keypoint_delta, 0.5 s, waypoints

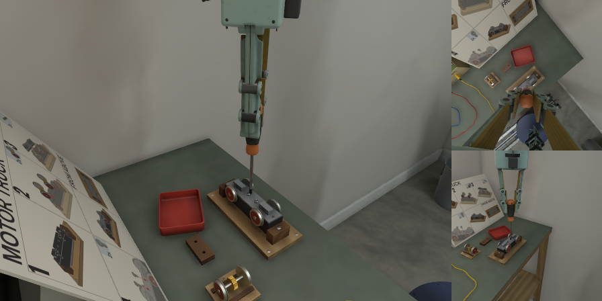R 48 248 493, 1 100 0, 25 0 97, 32. Camera 477, 0 54 84, 100 0 0

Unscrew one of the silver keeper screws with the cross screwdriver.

R501488498482499520514499481
